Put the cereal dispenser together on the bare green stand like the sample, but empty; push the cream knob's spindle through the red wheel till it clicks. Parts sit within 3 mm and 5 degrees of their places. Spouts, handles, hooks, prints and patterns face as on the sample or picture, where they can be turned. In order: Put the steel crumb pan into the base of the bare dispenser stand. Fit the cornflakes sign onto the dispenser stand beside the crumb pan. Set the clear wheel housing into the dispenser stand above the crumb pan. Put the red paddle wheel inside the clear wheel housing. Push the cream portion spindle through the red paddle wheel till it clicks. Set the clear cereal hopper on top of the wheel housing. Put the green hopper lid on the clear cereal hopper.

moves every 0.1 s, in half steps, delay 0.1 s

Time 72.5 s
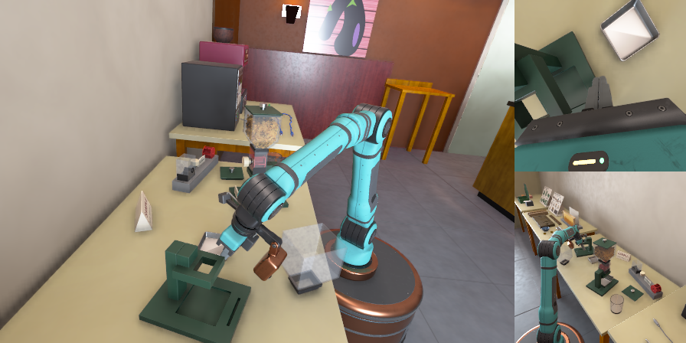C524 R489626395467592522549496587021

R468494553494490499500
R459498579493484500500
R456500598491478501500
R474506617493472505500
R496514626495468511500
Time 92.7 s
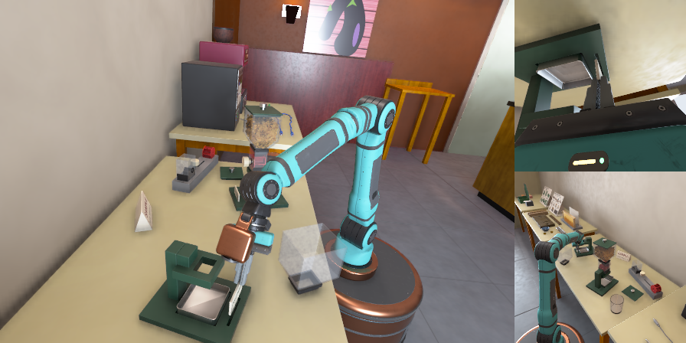C524 R501629372486584448596500473004

hold
hold
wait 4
R501496504
hold
R501498504
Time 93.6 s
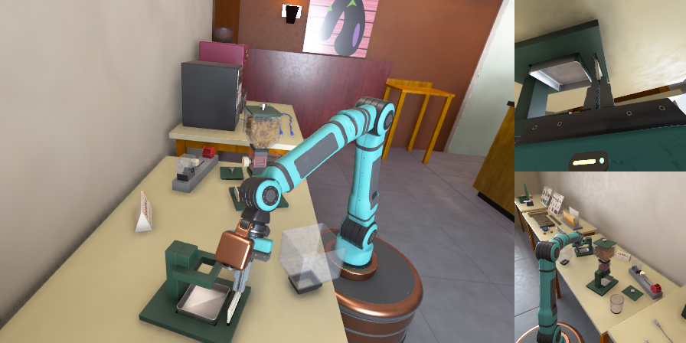C524 R500630371486584448596500473004

hold
hold
R501502504497502499500
R502506506
R502512506
R502516506
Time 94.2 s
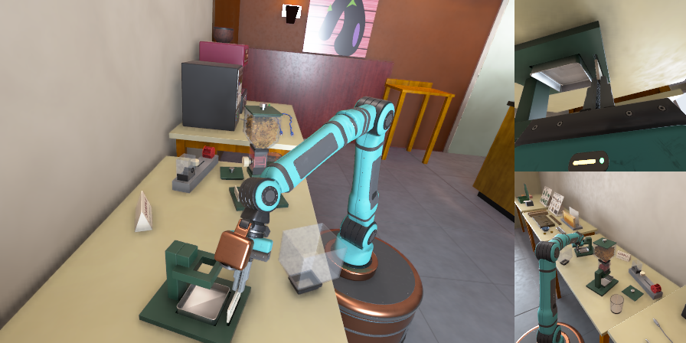C524 R500631372485584447596499472004

R502518503
R502518503
R501516502
R501514502
R501510502
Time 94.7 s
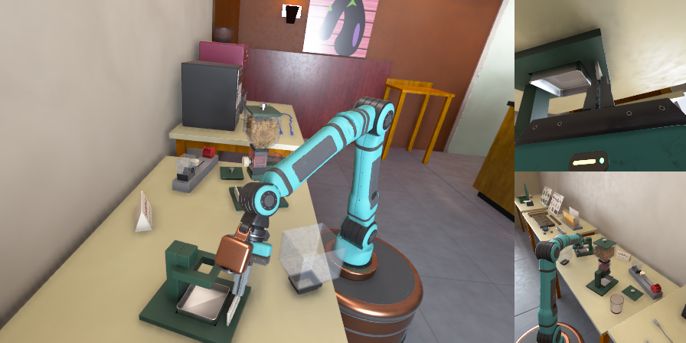C524 R500635372485583447596499472004

hold
hold
R502502503500500500514
hold
hold
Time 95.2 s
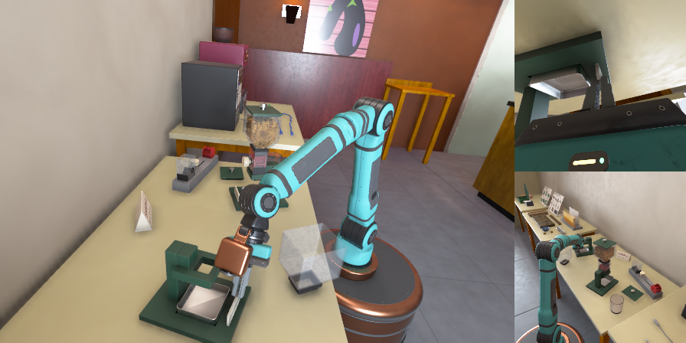C524 R500636372485583447596499472018

hold
R501494502
R502486506
R503476512
R509458523
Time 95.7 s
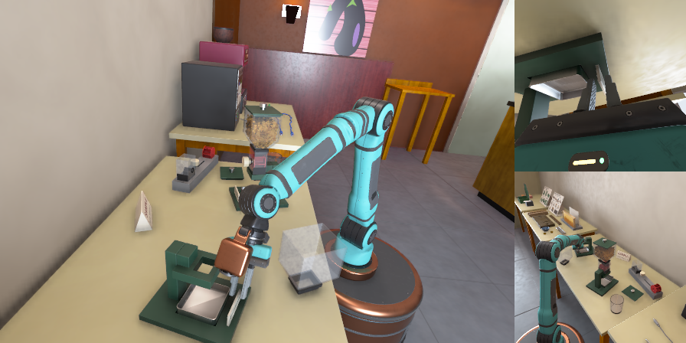C524 R500636372485583447596499472018

R509444538
R500440563503500501500
R486444589504500499500
R471440607506498501500
R462428615506498501540
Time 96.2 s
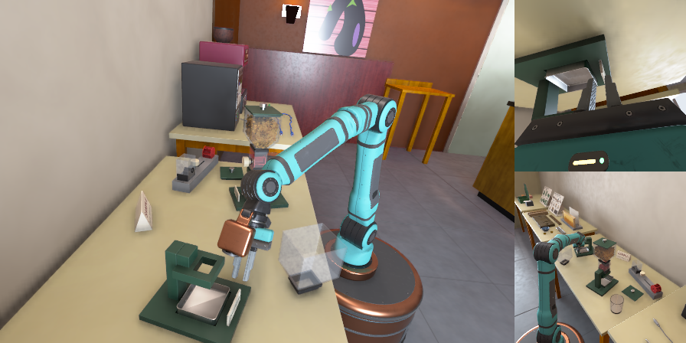C524 R500627382485584448596500472018

R459420617506500501540
R459414617504500499540
R459416620504500499529
R457416621
R456420624506500501500
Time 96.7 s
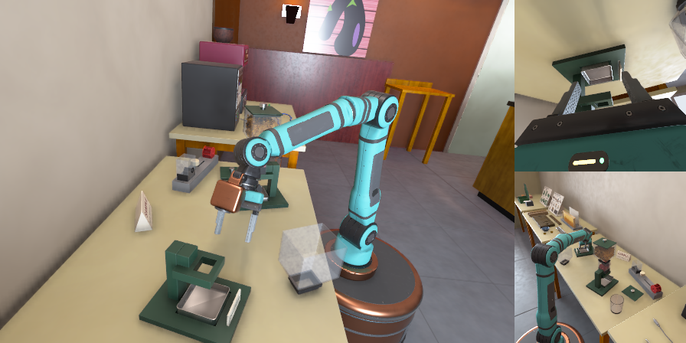C524 R492612405486586450596500473077

R456422624
R456422624506500501500
R458422626506500501500
R458422626506498501500
R458424626504498499500
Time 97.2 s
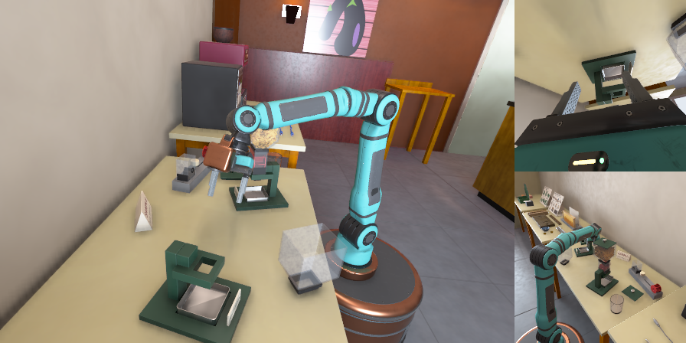C524 R483597428486587453596502474077

R456426627504498499500
R456428627504500499500
R454434628504500499500
R454440631504500499500
R450452633
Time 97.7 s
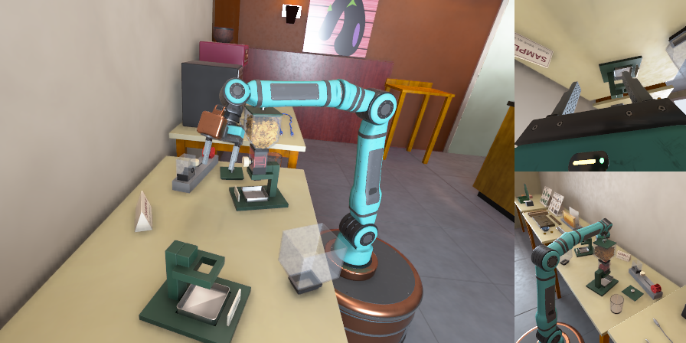C524 R475583452486588455597502474077

R450462636
R449474639500500500500
R448484640498498501500
R447496638496498501500
R443508636494498502500
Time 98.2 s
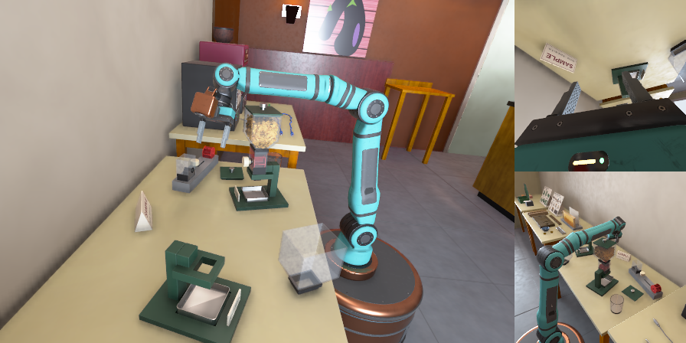C524 R465578479487588455597502475077

R443520633491498501500
R441530630489498502500
R440544625487498502500
R439554619487498502500
R439566612485498503500
